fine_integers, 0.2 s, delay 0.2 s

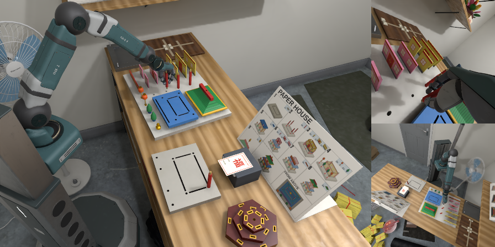R 625 -219 105, 0 0 -100, 92 -39 0, 7, tips 15 34 124, 24 56 125, 6 58 126. Base. Camera -347 -732 928, 64 27 -72, 40 -92 1
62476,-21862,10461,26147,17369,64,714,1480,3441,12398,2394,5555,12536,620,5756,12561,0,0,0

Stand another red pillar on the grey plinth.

55210,-28292,12135,27426,15349,32,0,1580,3941,12298,2301,5350,12423,620,5455,12361,28,0,5
